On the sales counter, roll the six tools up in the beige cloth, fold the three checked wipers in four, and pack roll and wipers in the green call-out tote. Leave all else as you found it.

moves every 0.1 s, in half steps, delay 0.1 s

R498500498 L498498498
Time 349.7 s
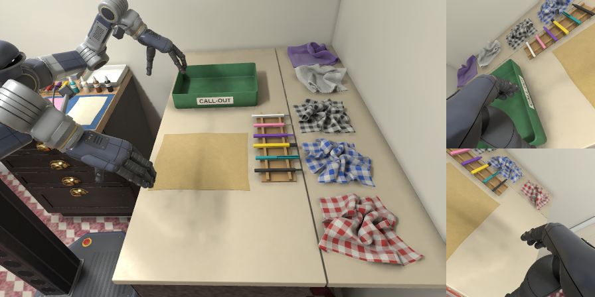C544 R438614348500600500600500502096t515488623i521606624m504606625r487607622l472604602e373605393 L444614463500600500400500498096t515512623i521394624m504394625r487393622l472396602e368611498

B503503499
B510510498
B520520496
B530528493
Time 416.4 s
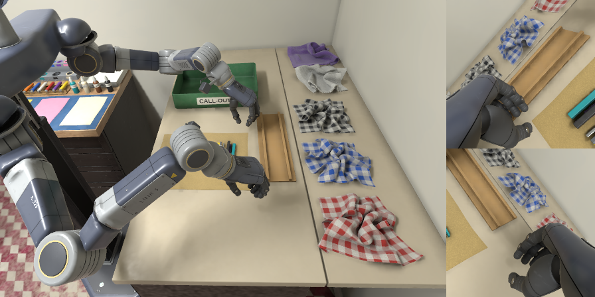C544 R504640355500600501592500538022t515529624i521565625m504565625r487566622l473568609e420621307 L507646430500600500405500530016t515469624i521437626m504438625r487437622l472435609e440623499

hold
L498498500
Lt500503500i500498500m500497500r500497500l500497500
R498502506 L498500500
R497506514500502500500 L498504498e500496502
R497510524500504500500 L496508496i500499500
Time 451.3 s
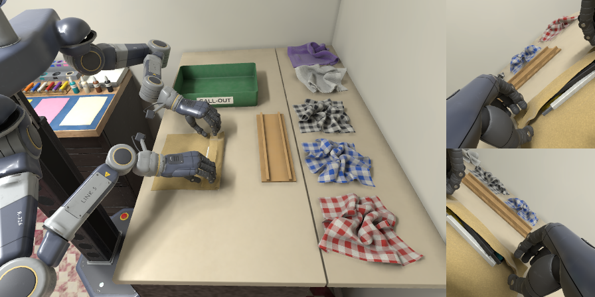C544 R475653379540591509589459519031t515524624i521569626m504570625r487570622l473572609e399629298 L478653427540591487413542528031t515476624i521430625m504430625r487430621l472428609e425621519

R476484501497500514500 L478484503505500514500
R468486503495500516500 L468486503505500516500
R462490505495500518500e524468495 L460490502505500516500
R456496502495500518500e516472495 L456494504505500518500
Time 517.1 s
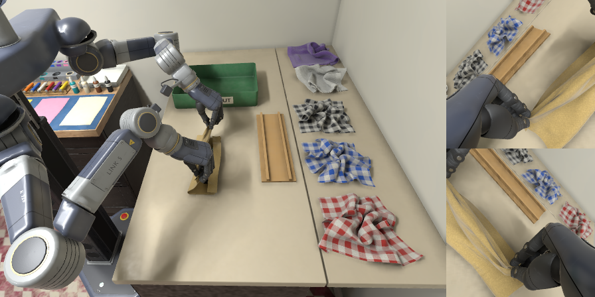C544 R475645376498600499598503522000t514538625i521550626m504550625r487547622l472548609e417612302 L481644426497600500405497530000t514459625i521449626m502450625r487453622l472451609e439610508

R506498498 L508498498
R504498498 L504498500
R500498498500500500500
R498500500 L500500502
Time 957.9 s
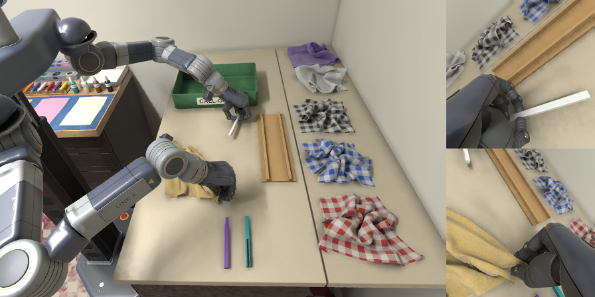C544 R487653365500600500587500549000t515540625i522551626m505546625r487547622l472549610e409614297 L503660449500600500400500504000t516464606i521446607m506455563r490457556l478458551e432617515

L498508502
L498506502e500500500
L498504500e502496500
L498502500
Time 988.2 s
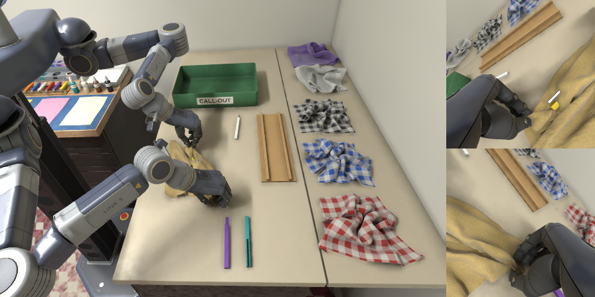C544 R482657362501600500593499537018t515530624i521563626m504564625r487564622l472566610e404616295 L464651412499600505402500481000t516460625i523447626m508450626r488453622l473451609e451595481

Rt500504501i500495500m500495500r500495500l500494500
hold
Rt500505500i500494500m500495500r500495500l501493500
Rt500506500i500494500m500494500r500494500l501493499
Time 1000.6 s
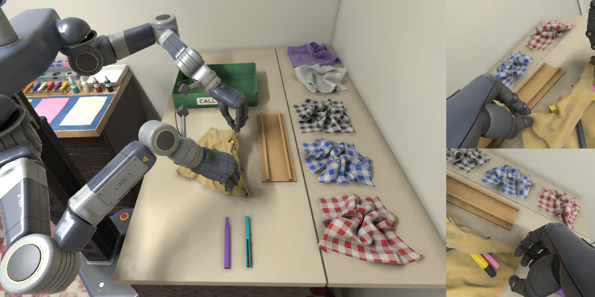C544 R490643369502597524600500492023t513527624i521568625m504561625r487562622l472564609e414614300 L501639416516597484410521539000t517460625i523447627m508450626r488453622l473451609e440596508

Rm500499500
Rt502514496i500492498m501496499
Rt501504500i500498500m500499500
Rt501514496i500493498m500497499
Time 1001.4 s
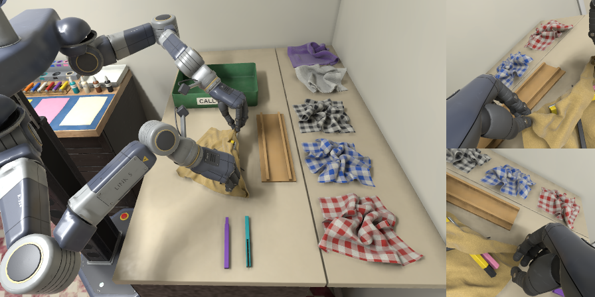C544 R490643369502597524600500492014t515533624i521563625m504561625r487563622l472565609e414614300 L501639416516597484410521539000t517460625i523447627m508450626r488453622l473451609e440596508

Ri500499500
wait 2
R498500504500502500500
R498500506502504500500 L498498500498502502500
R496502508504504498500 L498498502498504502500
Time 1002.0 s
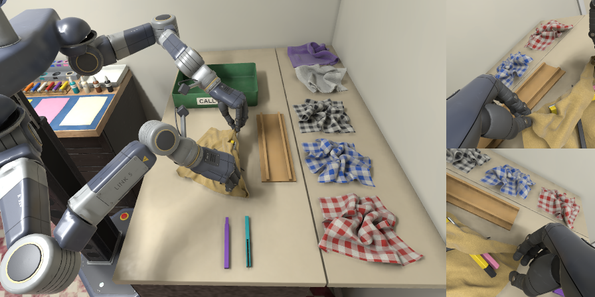C544 R490643370502597524600500491016t515531624i521562625m504562625r487563622l472565609e414614300 L501639416516597484410521539000t517460625i523447627m508450626r488453622l473451609e440596508

R494506512504506498500 L498498502498506500500
R493508516504510498500 L498498502496506502500
R493508518506510498500 L498498502494506502500
R493508518506510498500 L500498502494508502500
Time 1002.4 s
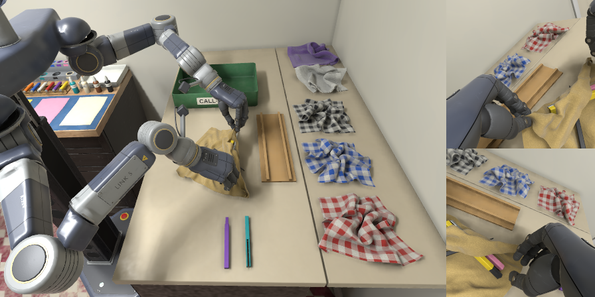C544 R489645373505596527599499485016t515531624i521562625m504562625r487563622l472565609e414617301 L501639416513597481412520542000t517460625i523447627m508450626r488453622l473451609e439597510

R493510518506512498500 L500500502496508502500
R493510518506512498500 L498500502496508502500e498500504
R493508518506510498500e508508508 L498498502496506502500
R493508518506510498500e508506508 L498498502496506502500
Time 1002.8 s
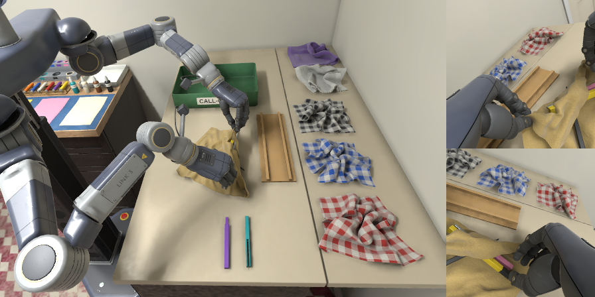C544 R488647376508595531597499478016t515531624i521562625m504562625r487563622l472565609e415620303 L501639416511597477414520546000t517460625i523447627m508450626r488453622l473451609e438598511

R495510516506510500500 L498498502496506502500
R495510514506508500500
R496508512504508498500 L498498500498502500500
R496508510 L496500498500502500500
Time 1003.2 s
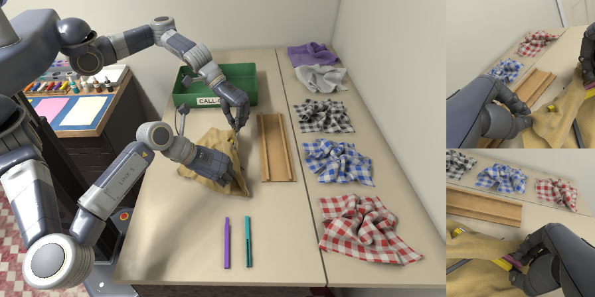C544 R488649380511593535596500471016t515531624i521562625m504562625r487563622l472565609e416622304 L501639416509596475415520549000t517460625i523447627m508450626r488453622l473451609e437598512

R498508508500502500500
R498510506 L498498500
R498510504
R498506504
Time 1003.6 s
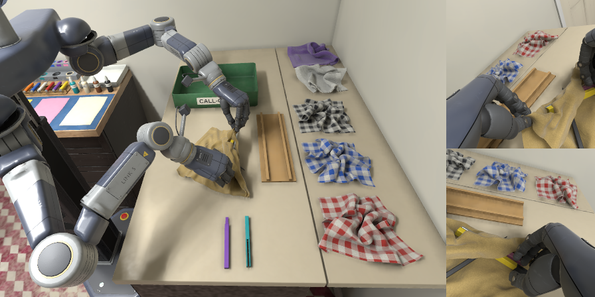C544 R488651382512593535595500468016t515531624i521562625m504562625r487563622l472565609e417624306 L501639416508596475416520549000t517460625i523447627m508450626r488453622l473451609e437599512

R496504504
R494504504
R492506504
R492504504
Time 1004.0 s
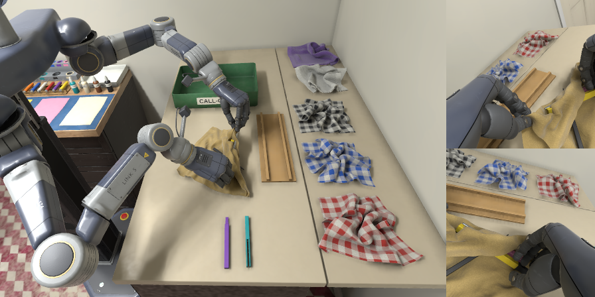C544 R487653382512593535595500468016t515531624i521562625m504562625r487563622l472565609e417625306 L501639416508596475416520549000t517460625i523447627m508450626r488453622l473451609e437599512

R494504506
R494504506502502500500m500501500
R492504504502504500500
R492502504500506500500
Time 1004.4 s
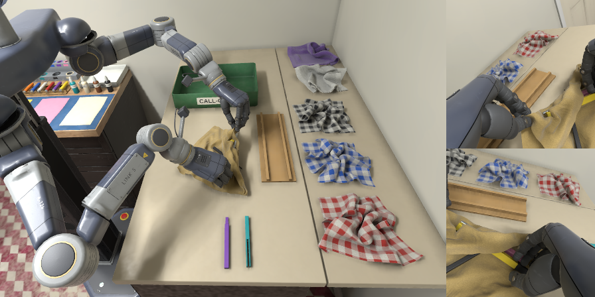C544 R486654383512593536595500468016t515531624i521562625m504562625r487563622l472565609e417626307 L501639416508596475416520549000t517460625i523447627m508450626r488453622l473451609e437599512

R494500504500508500500
R494500506500510500500
R496500506500512500500
R496500504498510500500e514496509
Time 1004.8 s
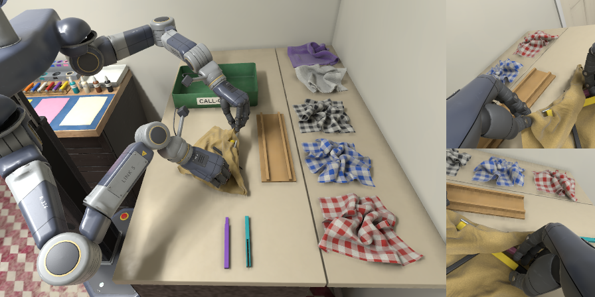C544 R485654384514592535593500462016t515531624i521562625m504563625r487563622l472565609e418627308 L501639416508596475416520549000t517460625i523447627m508450626r488453622l473451609e437599512

R496498502498508500500
R496498502500506500500
R496498502
hold
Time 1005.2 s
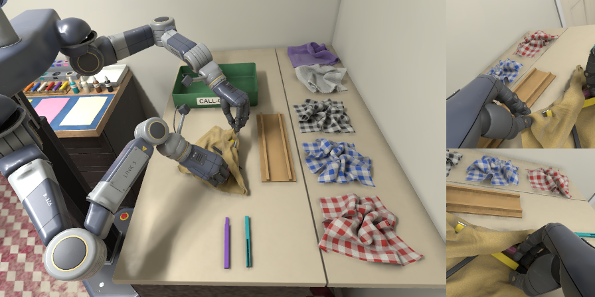C544 R485654385516593534590500456016t515531624i521562625m504563625r487563622l472565609e420627310 L501639416508596475416520549000t517460625i523447627m508450626r488453622l473451609e437599512

hold
hold
hold
hold
hold
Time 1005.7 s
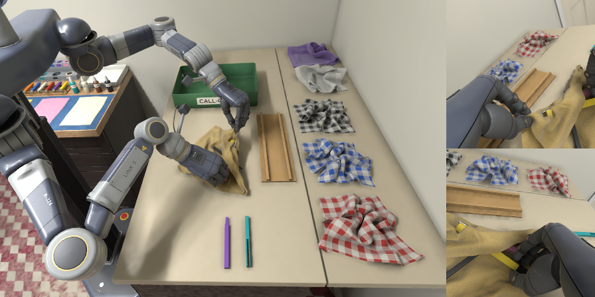C544 R484654385516593534590500456016t515531624i521562625m504563625r487563622l472565609e420627310 L501639416508596475416520549000t517460625i523447627m508450626r488453622l473451609e437599512

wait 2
R498500502
hold
R500500504
R502500504
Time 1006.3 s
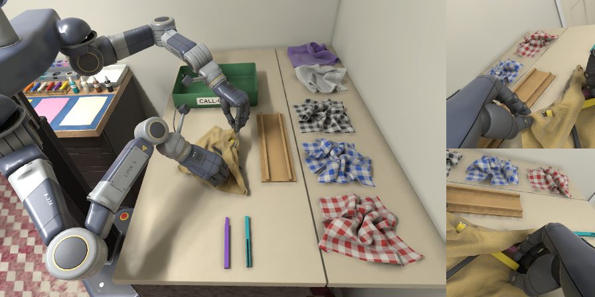C544 R485655385516593534590500456016t515531624i521562625m504563625r487563622l472565609e420627310 L501639416508596475416520549000t517460625i523447627m508450626r488453622l473451609e437599512

R500500504
R500500504
R500500504
R500500504
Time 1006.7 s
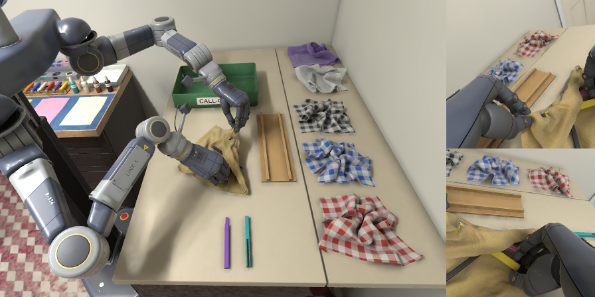C544 R485655386516593534590500456016t515531624i521562625m504563625r487563622l472565609e421627311 L501639416508596475416520549000t517460625i523447627m508450626r488453622l473451609e437599512

hold
Rm500499500
hold
hold
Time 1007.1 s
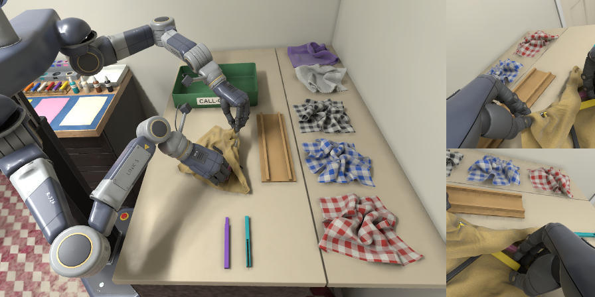C544 R485655386516593534590500456016t515531624i521562625m504562625r487563622l472565609e421627311 L501639416508596475416520549000t517460625i523447627m508450626r488453622l473451609e437599512

Rt500503500i500498500m500497500r500497500l500498500
Rt500505500i500495500m500495500r500494500l500495500
Rt500505500m500495500
Rt500502500i500498500m500499500r500494500l500494500
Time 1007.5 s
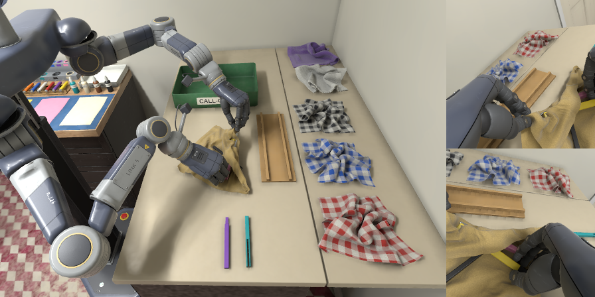C544 R485655386516593534590500456011t515533625i521560626m504559626r487559622l472562609e421627311 L501639416508596475416520549000t517460625i523447627m508450626r488453622l473451609e437599512

Rt501512496i499495498m500498498
Rt502521492i499491496m500496497
Rt503524490i499488495m501494497r501496498
Rt501513495i500491497
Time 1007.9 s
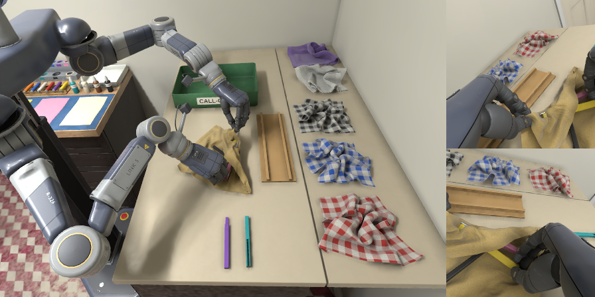C544 R485655386517593534590500456001t516541622i520557624m504557624r487555622l472557609e421627311 L501639416508596475416520549000t517460625i523447627m508450626r488453622l473451609e437599512

Rt500509497r501494498l501498500
Rt500510496i500492497m500496499r500496499
Rt500513495i499492497m500496499
Rt500515494i499491497m500496499l500499500
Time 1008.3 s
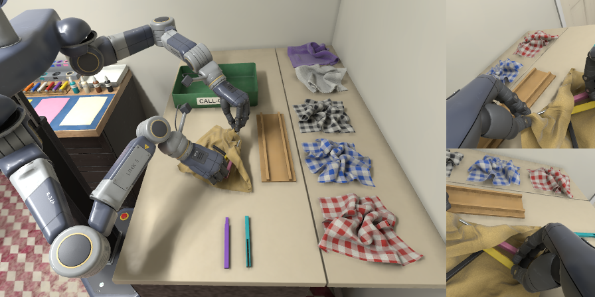C544 R485655386516593534590500456000t516541623i521555624m504555624r487552621l473555609e421627311 L501639416508596475416520549000t517460625i523447627m508450626r488453622l473451609e437599512

Rt501516493r501497499
Rt501518493i500491497m500495499l500499500
Rt501517493m500496499
Rt500515494i500493497m500497499
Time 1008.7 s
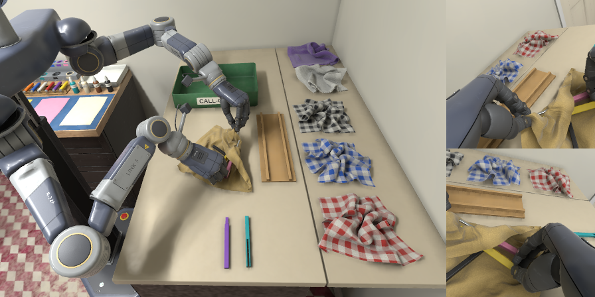C544 R485655386516593534590500456000t516540623i521554624m504554624r488552621l473555609e421627311 L501639416508596475416520549000t517460625i523447627m508450626r488453622l473451609e437599512

Rt500512495i500494498m500498499r500498499
Rt499509496i500496498
Rt499508497i500497499m500499499
Rt499506498r500499500
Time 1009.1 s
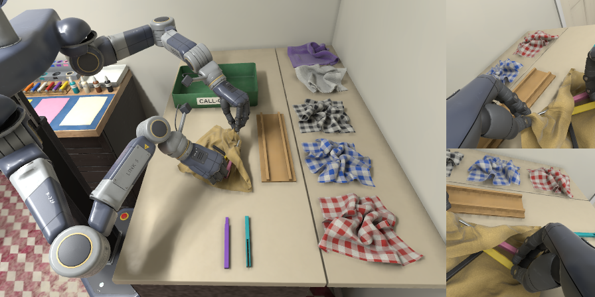C544 R485655386516593534590500456000t516540623i521554624m504554624r488552621l473554609e421627311 L501639416508596475416520549000t517460625i523447627m508450626r488453622l473451609e437599512

Rt500503499i500499500m500499500
Rt500499500i500501500m500501500r500501500
Rt500498500i500502500m500502500r500502500l500502500
Rt500497500i500503500m500504500r500504500l500504500
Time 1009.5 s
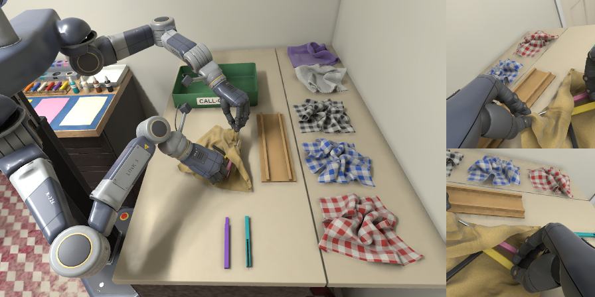C544 R485655386516593534590500456002t516539623i521556624m504556624r488553621l473554609e421627311 L501639416508596475416520549000t517460625i523447627m508450626r488453622l473451609e437599512

Rt500496500i500504500m500505500r500505500l500505500
Rt500491501i500507501m500508501r500514501l500511500
Rt499491501i500507501r500510500l499510500
Rm500505501l500508500
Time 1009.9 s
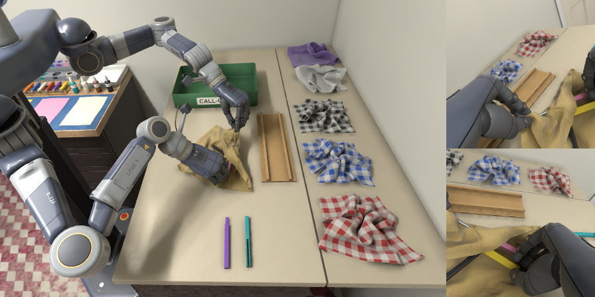C544 R485655386516593534590500456016t516531624i521562625m504563625r488564622l472565609e421627311 L501639416508596474416520549000t517460625i523447627m508450626r488453622l473451609e437599512

hold
Ri500501500r500501500
hold
hold
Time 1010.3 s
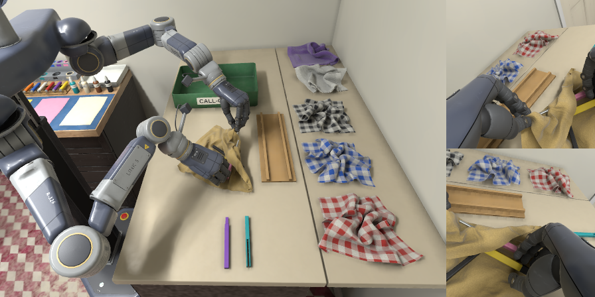C544 R485655386516593534590500456022t515528624i521565625m504565625r488566621l473568609e421627311 L501639416508596475416520549000t517460625i523447627m508450626r488453622l473451609e437599512

hold
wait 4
R498498502498502500500t500502500i500499500m500499500r500498500l500498500
Rt501509498i500495499m500498499
R500500502494502498500t502517495i499491497m500495498
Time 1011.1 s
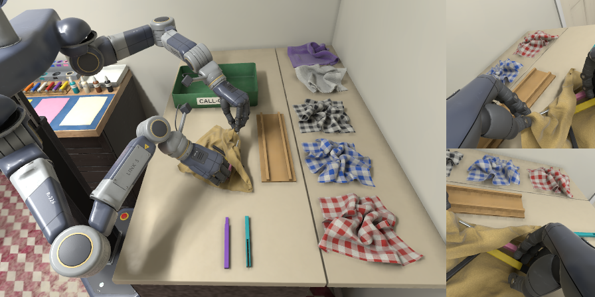C544 R485655387517593533589500455021t515529624i521565625m504565625r488565621l473567609e422627312 L501639416508596475416520549000t517460625i523447627m508450626r488453622l473451609e437599512

R500500504490504498500t502520493i499489496m500494498
R500500506490504498500t499498501i500501501m500500501
R502500506488504498500t498488504i501507502
R502500504488504498500t498484505i501507503m500503502
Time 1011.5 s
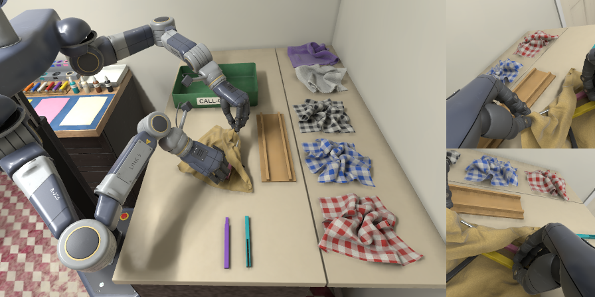C544 R486655387519595526588495453004t516541621i521558624m504561625r488564621l473566609e426625315 L501639416508596475416520549000t517460625i523447627m508450626r488453622l473451609e437599512

R502500506488504498500t500492502m500501500e523482519
R502500506486504497500
R502500506488504498500t500501500
R500500504490504498500t500501500i500500499
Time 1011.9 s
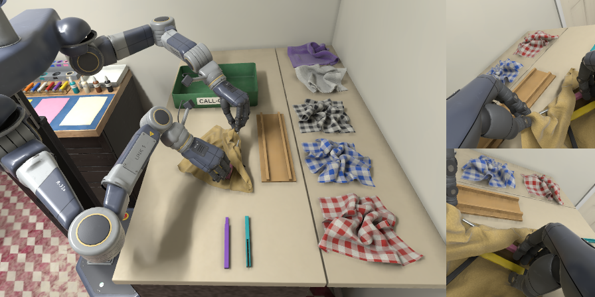C544 R487655388521596517587490451019t515529625i521564626m504563625r488564621l473566609e430622318 L501639416508596475416520549000t517460625i523447627m508450626r488453622l473451609e437598512

R500498504490504498500
R500498504492502498500
R500500502496502500500
hold
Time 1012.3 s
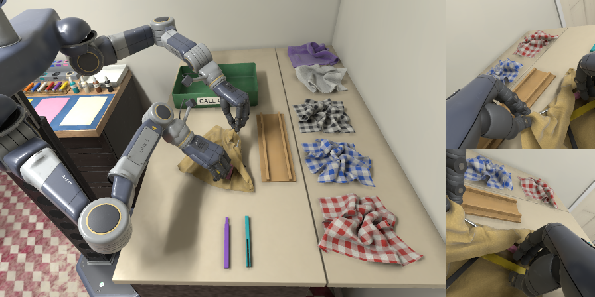C544 R487656389523597509585484450018t515530625i521563625m504563625r488564621l473566609e433621322 L501639416508596474416520549000t517460625i523447627m508450626r488453622l473451609e437599512

hold
hold
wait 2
R496500498
hold
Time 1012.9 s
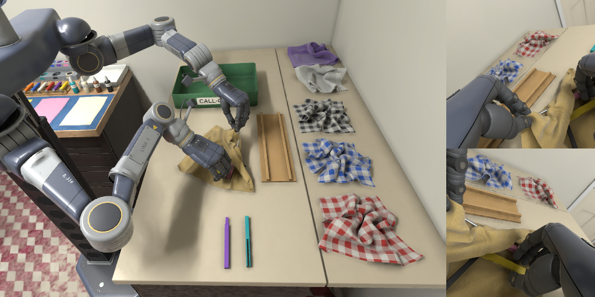C544 R487656389523597509585485450018t515530625i521563625m504563625r488564621l473566609e433621322 L501639416508596474416520549000t517460625i523447627m508450626r488453622l473451609e437599512

hold
hold
R498498500498500500500
R500498502498498500500
R500500502498496502500
